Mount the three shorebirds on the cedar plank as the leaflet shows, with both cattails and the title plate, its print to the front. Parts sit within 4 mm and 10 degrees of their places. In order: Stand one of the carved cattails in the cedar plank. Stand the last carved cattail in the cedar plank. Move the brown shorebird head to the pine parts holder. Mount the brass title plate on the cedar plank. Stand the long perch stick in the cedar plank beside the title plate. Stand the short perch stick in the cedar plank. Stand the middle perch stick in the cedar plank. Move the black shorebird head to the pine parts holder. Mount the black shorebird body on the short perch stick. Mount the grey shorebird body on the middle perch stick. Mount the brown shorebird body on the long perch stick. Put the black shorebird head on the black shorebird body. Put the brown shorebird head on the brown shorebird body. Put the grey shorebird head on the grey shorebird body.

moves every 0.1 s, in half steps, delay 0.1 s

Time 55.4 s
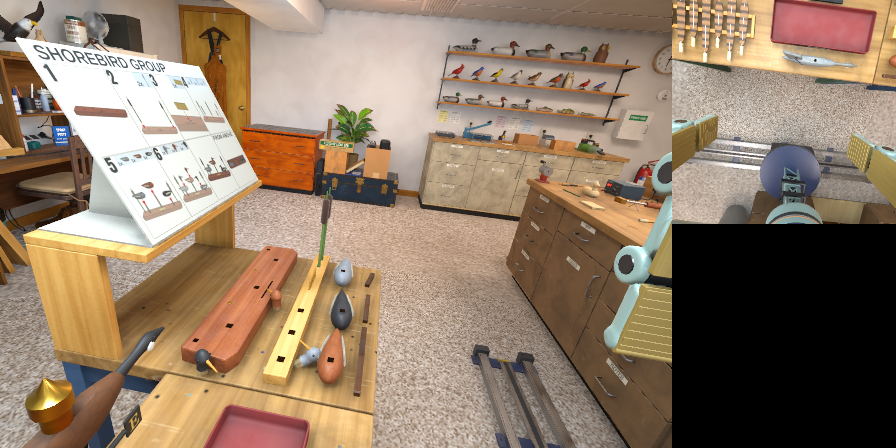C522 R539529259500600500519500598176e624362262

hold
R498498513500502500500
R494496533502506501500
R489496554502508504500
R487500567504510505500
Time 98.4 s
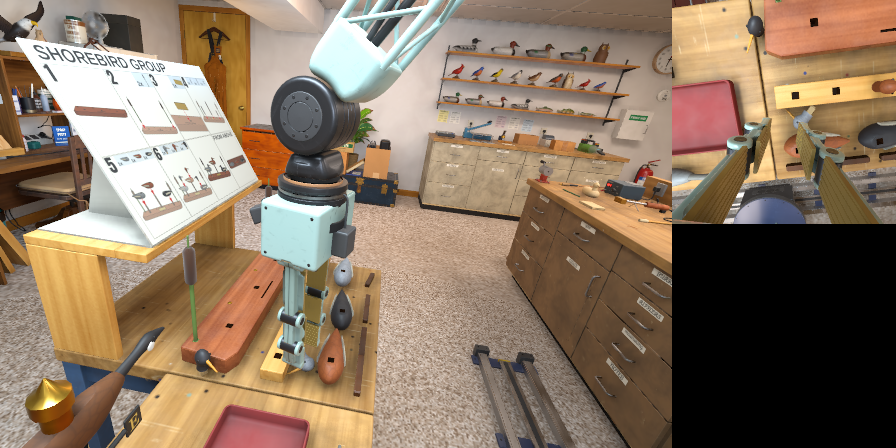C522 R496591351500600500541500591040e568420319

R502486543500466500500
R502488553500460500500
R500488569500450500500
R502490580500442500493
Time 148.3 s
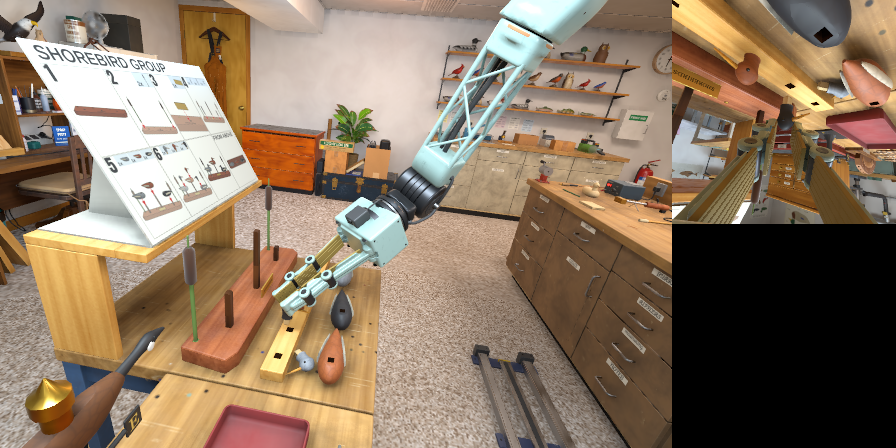C522 R488590376428553455553501415022e590442372

R509520504
R504514501
R500512500
R498510499
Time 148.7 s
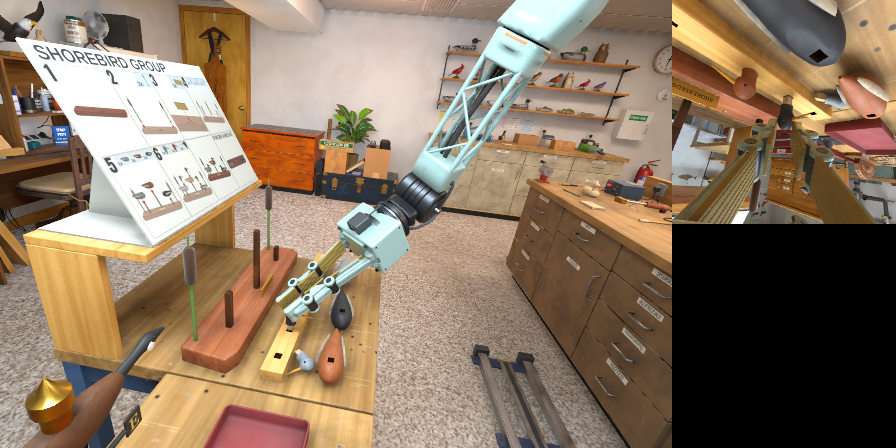C522 R490593377428554456553501415022e590444373

hold
R500502500
hold
hold
R500510500
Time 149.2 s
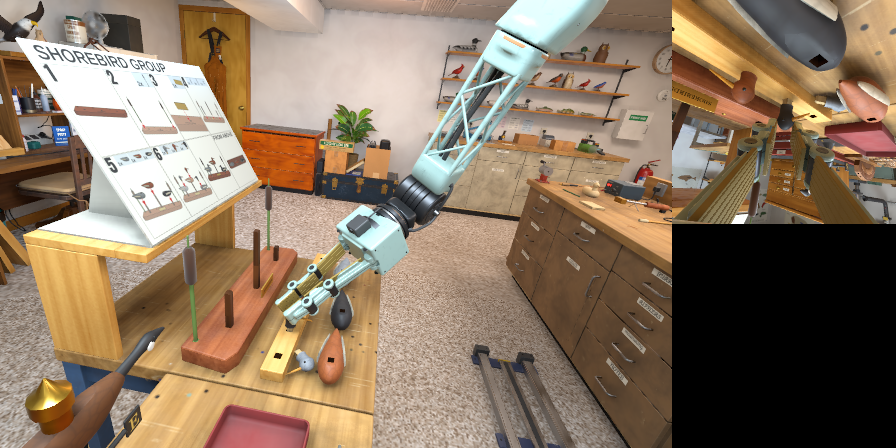C522 R490594377428554456553501415022e589445373

R500518500
R500514500
R500502500500500500512
hold
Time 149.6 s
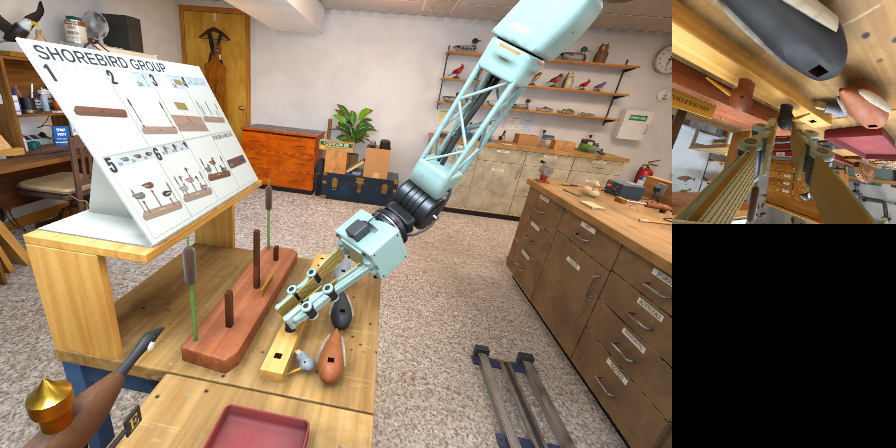C522 R490596377428554455554501416022e589447374

hold
hold
R503498502
R518488510
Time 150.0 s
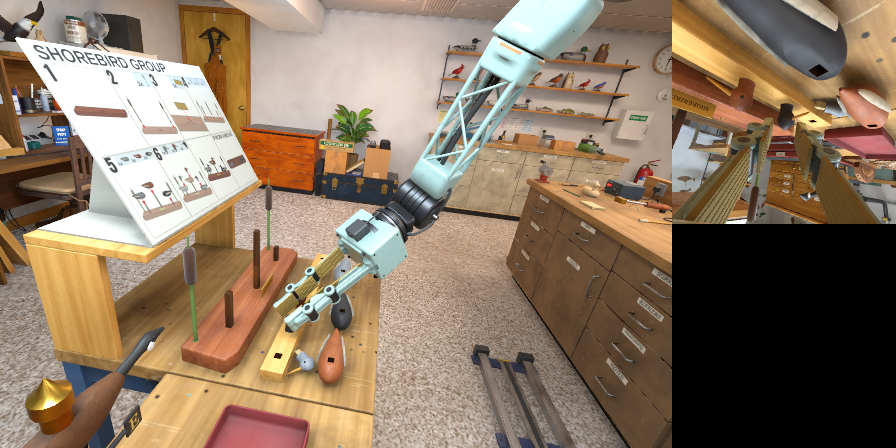C522 R490596377429554456554501416034e589447373

R532476520504496498500
R532476517513490492500
R521488508523482484500
R518494505535476478500
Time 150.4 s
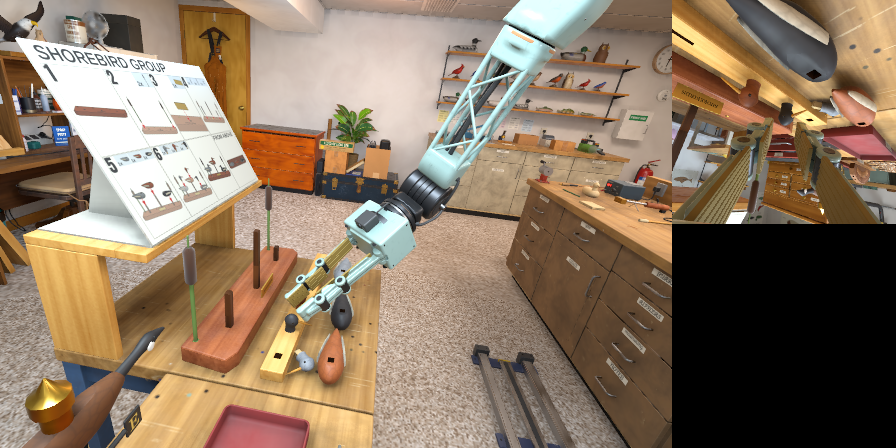C522 R495593380431557456556504417034e593441374

R523492506543472474506
R525490506545470471500
R527494507546468469513
R526494508548468470500
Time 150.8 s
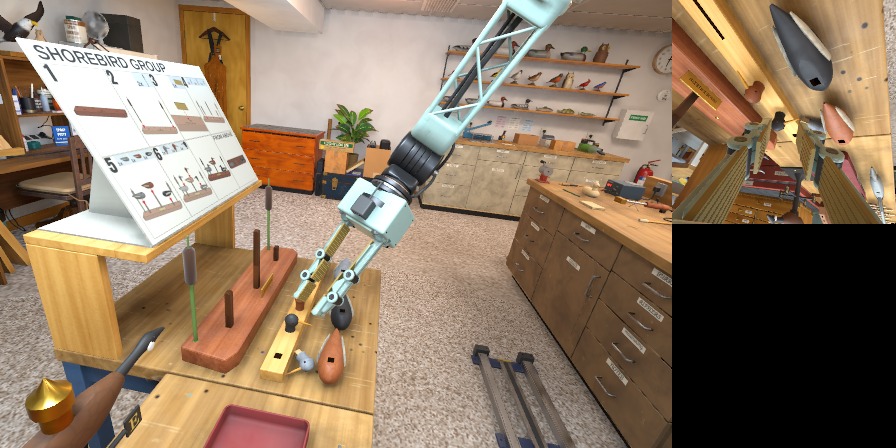C522 R501591381453581465575516436043e591426360

R523494506545472471507
R521494505541474473500
R520496507539476476500
R520498507538478478503
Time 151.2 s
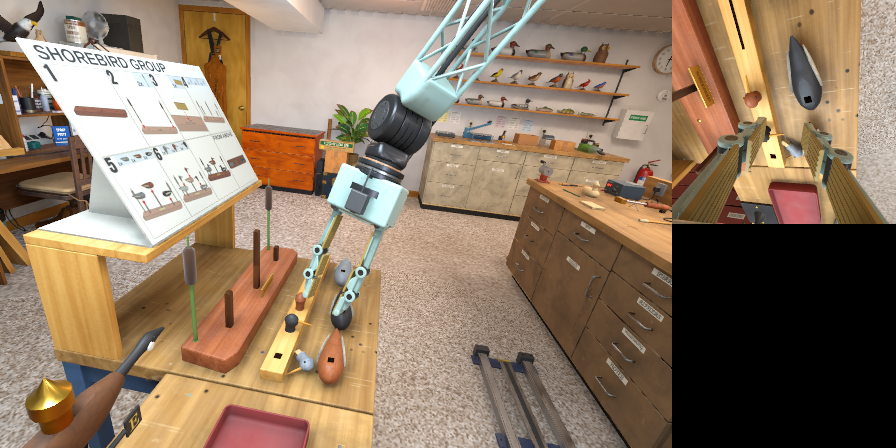C522 R506590383474595485589517458055e587418347

R518498503535478478500
R517500504533480477500
R515500506532480479500
R514502505533480481500
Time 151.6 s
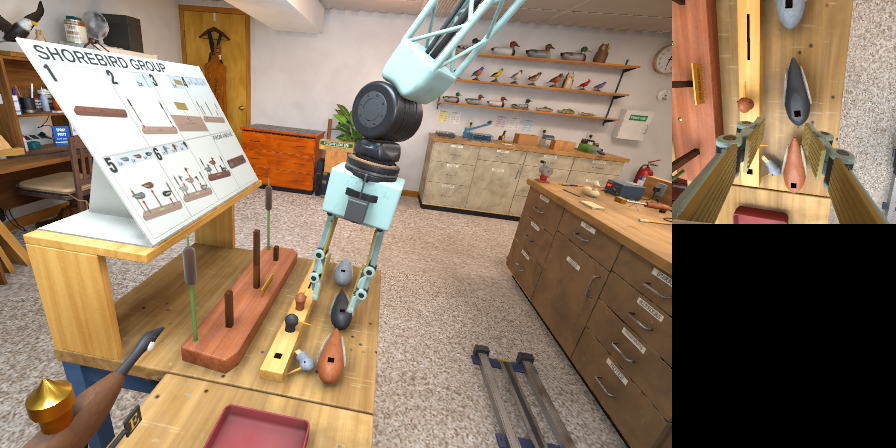C522 R510590384487599502596513474058e583415339

R514504505533482481500
R509506504530482482500
R507508505526484484500
R504508505519490487500
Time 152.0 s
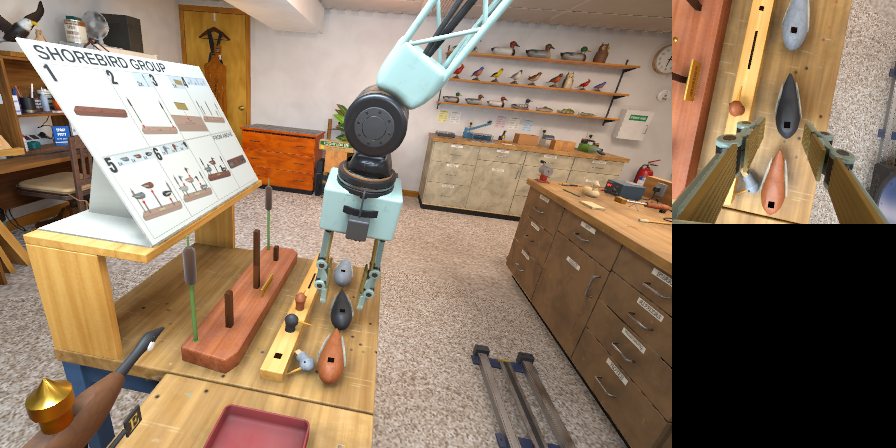C522 R513591385498597524600504493058e577415329

hold
R497500500504498498500
hold
hold
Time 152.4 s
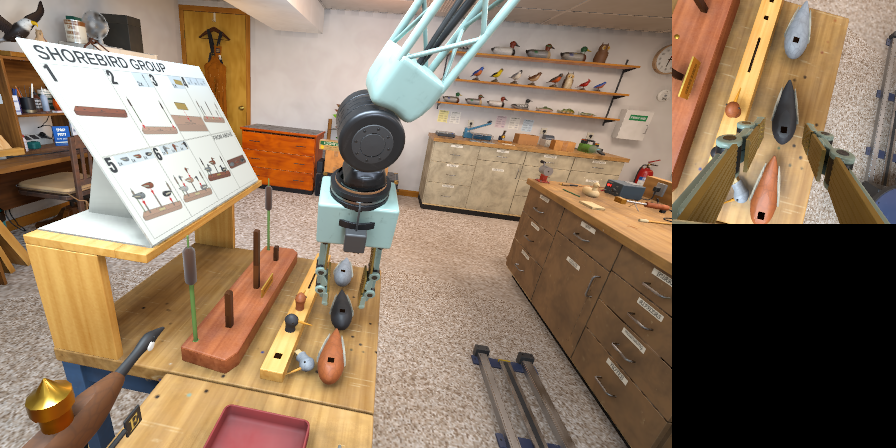C522 R513591386501595530600500496058e575416327

hold
hold
R501518506
R500534510
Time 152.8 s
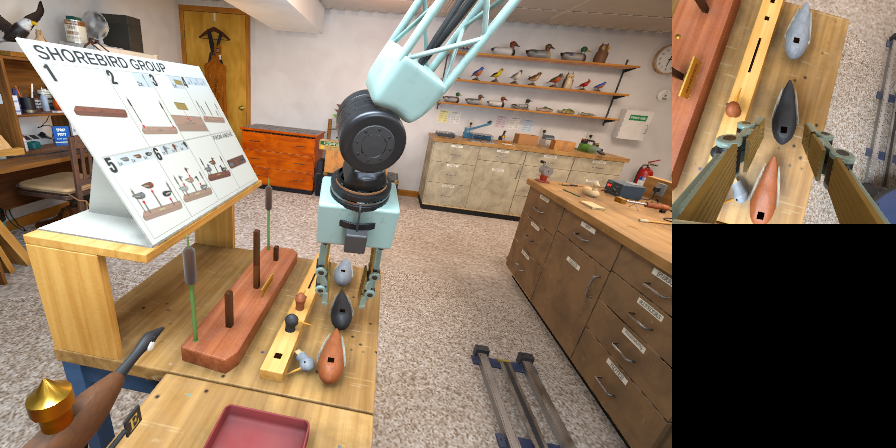C522 R514592386501595531600500496058e574417328

R501542513
R501534513
R500528510
R500526507
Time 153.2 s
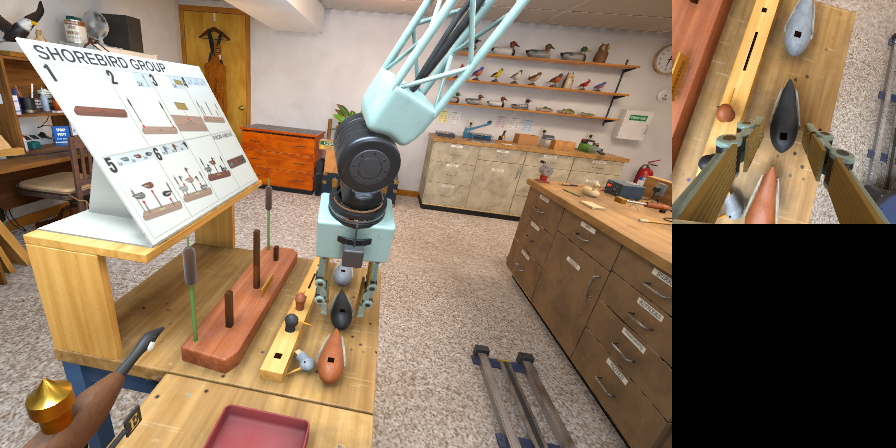C522 R514600389501595530600500496058e572422330

R500520507
R500518507502500501460
R499512504502500501460
R500504500500500500460
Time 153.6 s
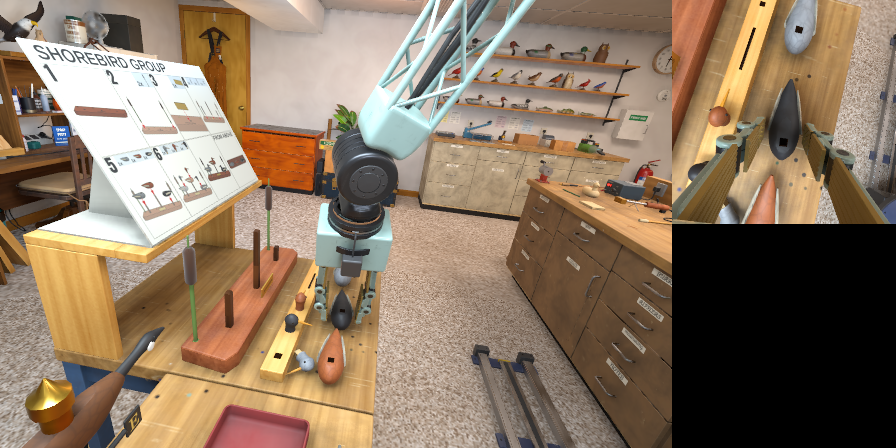C522 R514604390501595531600500496058e571426332

R501498498500500500500
R500500500500500500460
R500500500500500500490
R499496502500500500490
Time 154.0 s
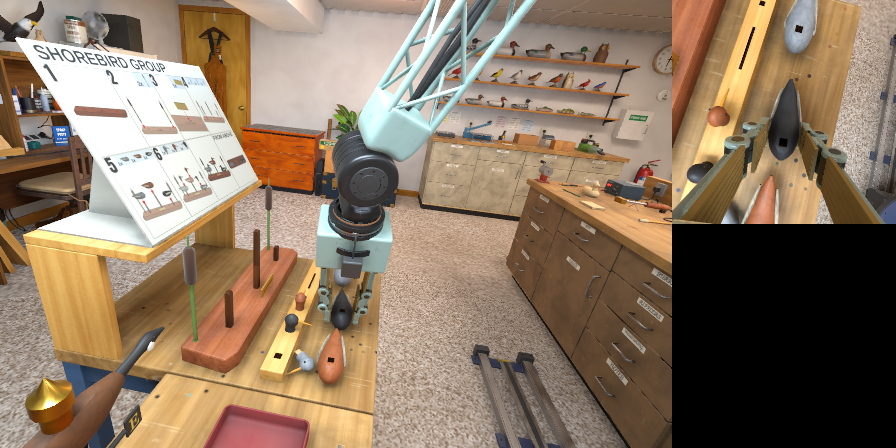C522 R514604390501595531600500496044e570426332

R496476502500500500490
R491454509500502500500
R481446521500504500500
R466450537500504500500
